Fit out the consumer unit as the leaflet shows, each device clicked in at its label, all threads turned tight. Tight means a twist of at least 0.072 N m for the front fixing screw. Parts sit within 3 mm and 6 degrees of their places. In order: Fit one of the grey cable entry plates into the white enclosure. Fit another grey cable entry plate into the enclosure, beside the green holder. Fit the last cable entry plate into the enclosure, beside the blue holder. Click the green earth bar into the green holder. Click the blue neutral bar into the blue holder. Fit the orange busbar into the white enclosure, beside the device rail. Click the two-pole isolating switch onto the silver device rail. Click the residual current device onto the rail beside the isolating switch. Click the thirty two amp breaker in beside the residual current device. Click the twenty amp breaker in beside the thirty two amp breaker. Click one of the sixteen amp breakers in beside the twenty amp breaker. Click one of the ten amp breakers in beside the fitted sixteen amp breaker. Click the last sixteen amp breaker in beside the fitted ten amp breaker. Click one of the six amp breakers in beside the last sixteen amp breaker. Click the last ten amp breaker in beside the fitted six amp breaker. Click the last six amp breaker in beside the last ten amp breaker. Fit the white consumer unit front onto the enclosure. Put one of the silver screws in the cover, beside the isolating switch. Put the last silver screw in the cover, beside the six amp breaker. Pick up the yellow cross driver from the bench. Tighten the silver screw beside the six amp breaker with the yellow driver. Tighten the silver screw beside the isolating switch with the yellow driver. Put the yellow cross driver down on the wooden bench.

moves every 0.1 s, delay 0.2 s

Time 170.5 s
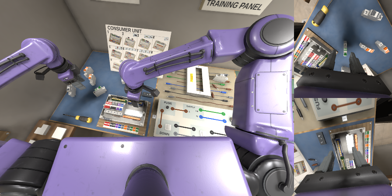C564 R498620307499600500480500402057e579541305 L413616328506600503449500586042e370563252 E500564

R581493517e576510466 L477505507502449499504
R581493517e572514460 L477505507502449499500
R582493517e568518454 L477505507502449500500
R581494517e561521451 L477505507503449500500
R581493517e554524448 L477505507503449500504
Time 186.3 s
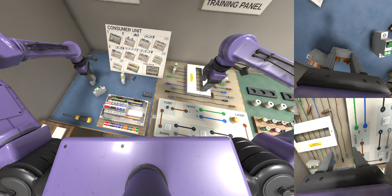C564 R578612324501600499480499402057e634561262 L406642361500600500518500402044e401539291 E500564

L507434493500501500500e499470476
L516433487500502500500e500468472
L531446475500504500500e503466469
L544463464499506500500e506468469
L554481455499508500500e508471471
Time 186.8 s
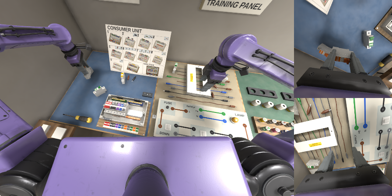C564 R578612324501600499480499402057e634561262 L408619359500600501517501401044e401527281 E500564

L558492451499509500500e509475474
L560498449499509500500e511477477
L560500449499509500500e513480479
L561500449499509500500e515481482
L561500449500508500500e517482484
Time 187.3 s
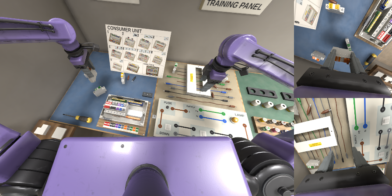C564 R578612324501600499480499402057e633561262 L430612341500600500506500400044e405516271 E500564

L561500449500508499500
L561500449500508499500
L560501449499509499500e524485491
L560501449499509500500e526487493
L558504450499509500500e528489497
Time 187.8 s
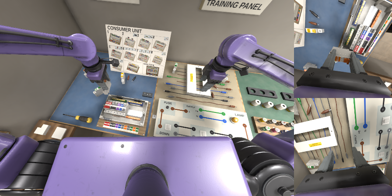C564 R578612324501600499480499402057e634561262 L457612319500600501493501400044e414509265 E500564

L555510452499508499500e532490501
L545523460499507499500e535493511
L532537469499505499500e538498521
L517547481e537504527
L505549490500502499500e535508529
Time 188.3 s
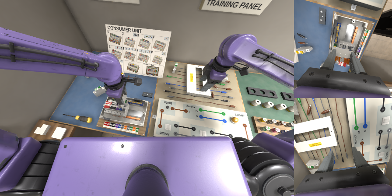C564 R578612324501600499480499402057e633561262 L477618301499600500482500402044e427505267 E500564

L499542497
L497532499
L498519499
hold
hold
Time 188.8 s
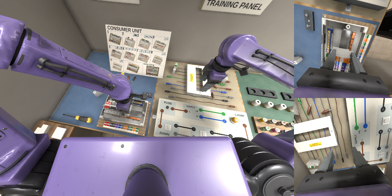C564 R578612324501600499480499402057e634561262 L478633299500600500480500402044e439508276 E500564

hold
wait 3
L499501500
L498503500
L497505500499500500500
L498506500
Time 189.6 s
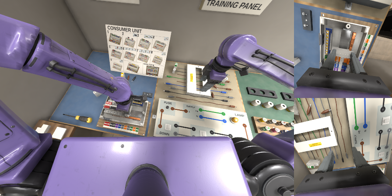C564 R578612324501600499480499402057e633561262 L478635299500600500480500402044e440508276 E500564

L499506501
L499506500
L500506500
L500506499
L500507500
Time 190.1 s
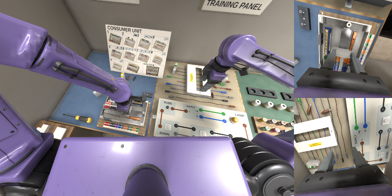C564 R578612324501600499480499402057e633561262 L477638299500600499480500402044e441509278 E500564

L500507500500500499500
L500509500
L500511500
L500513500
L500500501500500500500
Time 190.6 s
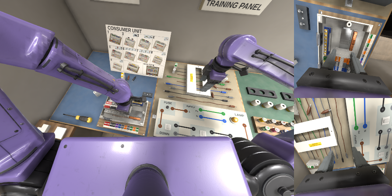C564 R578612324501600499480499402057e634561263 L477639299500600500480500402044e443510279 E500564

hold
hold
hold
hold
hold
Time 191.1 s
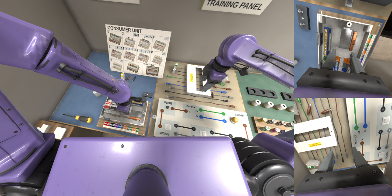C564 R578612324501600499480499402057e634561262 L477638299500600500480500402044e443509278 E500564

L500499500499500499500
L500498500
hold
hold
hold
L500500500500500500500
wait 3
R508502506500495500500 L500500500500500500513
R517504512500489500500 L500498500
R530506521500481500500 L500488500
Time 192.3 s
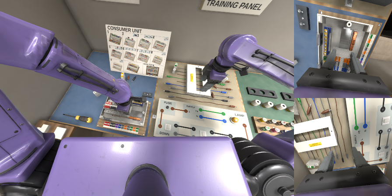C564 R578612324501600499480499402057e634561262 L477638299500600500480500402044e443509278 E500564

R540508526500475500500 L500476500499500499500
R547509531500471500500 L498463502
R551510534500468500500 L492456506e455492473
R553510536500467500500 L478457518500500500500e450497475
R554510537500466500500 L463464532e448503481
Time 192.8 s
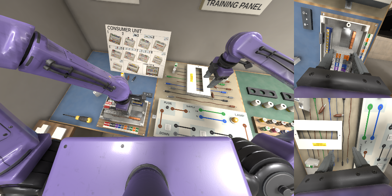C564 R592615333500600499510499401057e634563262 L477630299501600499480500402057e433507272 E500564

R554510537501466500500 L451472542e451509488
R554511537501466500503 L446478546e457512492
R554511537501466500500 L448483543e465512495
R555511536501466500500 L455485538e473511497
R554512536501466500500 L465489529
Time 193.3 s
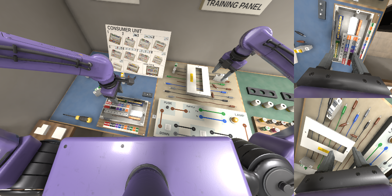C564 R614619348500600499555499417060e632564268 L461617313502600499480500402057e414510266 E500564

R553513535501467500500 L475492521
R547519532501470499500 L485496513
R539525527501476499500
R526528518501484499500
R514526510501491499500 L499500500
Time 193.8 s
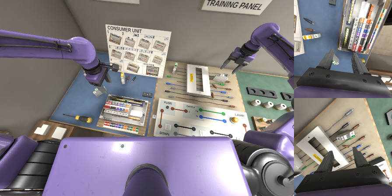C564 R635625362500600498587500450060e625565281 L449613323501600499480500402057e408512265 E500564

R506518504
hold
hold
hold
hold
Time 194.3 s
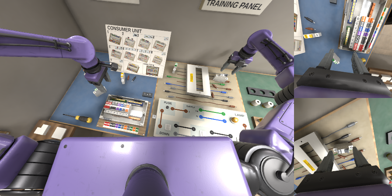C564 R640633365501600499592499460060e623568284 L449613323501600500480500402057e408512266 E500564

R499511499
R498521498501501501500
R498529498e501513499 Le500500500
R499528499
R500519500
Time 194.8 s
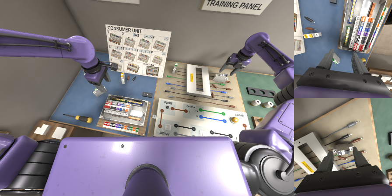C564 R640640365500600500591500459060e623570284 L449613323501600500480500402057e408512266 E500564

hold
hold
hold
R500500500500500500460
R500500500500500500460
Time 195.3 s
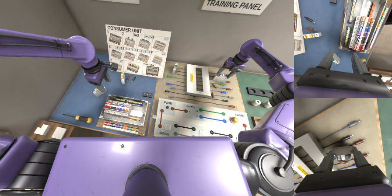C564 R640643365500600500591500459060e623572284 L449613323501600500480500402057e408512266 E500564

R500500500500500500460
R500500500500500500490
R500500500500500500490
R500500500500500500490
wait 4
R500488500 L496500511
R500473500 L491500524
R500452500 L483500542e499513524
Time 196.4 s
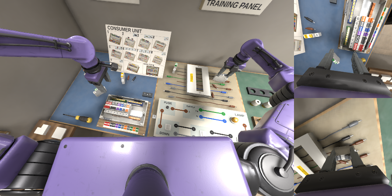C564 R640643365500600500591500459044e623572284 L449613323501600500480500402057e408512266 E500564

R497438499500501500500 L478501554e498517531
R487431495500503500500 L476501560e499520534
R475432489499506500500 L477501558e502520533
R457449481499511500500 L482500547e503517526
R443468474499514500500 L487500534e503513519
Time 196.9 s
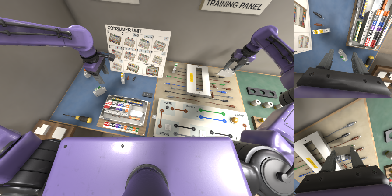C564 R638623364500600501590500457044e625564280 L442613342501600499480499402057e408519277 E500564

R432486469499517501500 L492499519
R428494467499518501500
R426499466499518501500
R426500466499518501500e505500489
R426500467500518501500 L500500500
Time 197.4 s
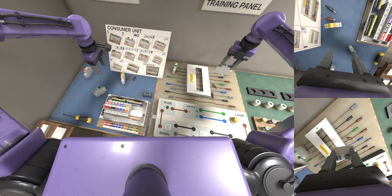C564 R614612354500600500580500440044e630560271 L438613353501600499480499402057e409522283 E500564

R426500467500519501500
R426500467500519501500
R425500466499519501500
R425500467499518501500 L500500500
R426499467499518501500e485483521
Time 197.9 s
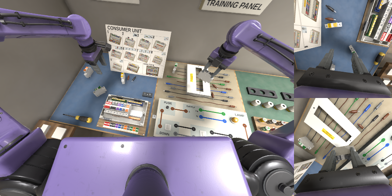C564 R585612341500600501561501421044e630558270 L438613353501600499480500402057e409522283 E500564

R426500467499518501500e481481525
R426500466499518501500e476478528
R426500466499518501500e469474531
R426500466500518500500e463472533
R426500467500519501500
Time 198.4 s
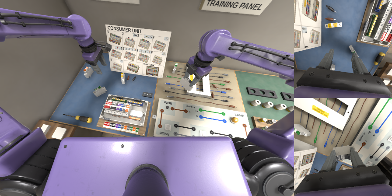C564 R555612328500600500540500408044e621550280 L438613353501600500480500402057e409522283 E500564

R426500467500519501500
R426500467499519501500e444470530
R426500466499518501500e438471528
R426499466500518501500e433474524
R426500466500518501500e429476518
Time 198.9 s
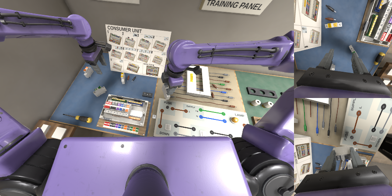C564 R525612315501600500514500401044e601537294 L438613353501600500480500402057e409522283 E500564

R427503467500518501500e427480513
R429508469500517501500e426485509
R437520473500515501500e431495508
R448533479500511501500
R464545487499507501500
